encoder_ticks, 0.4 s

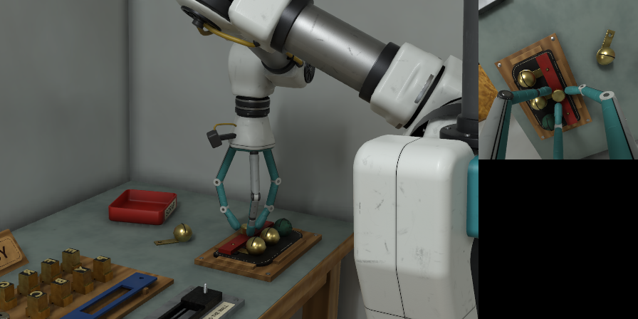R joints 124 -20 120 111 70 64 147, 537 -401 44, 0 0 -100, 69 -72 0, 30, tips 0 -21 200, 19 11 200, -18 11 200. Torso joints 290. Base. Camera -209 690 534, 56 -79 -27, -81 -58 3
3455,1823,3411,3313,2840,2776,3717,30,0,-21,200,19,11,200,-18,11,200,290,0,0,2048

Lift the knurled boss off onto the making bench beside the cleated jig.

3455,1822,3410,3314,2841,2777,3730,26,0,-18,200,16,9,200,-16,9,200,290,0,0,2048
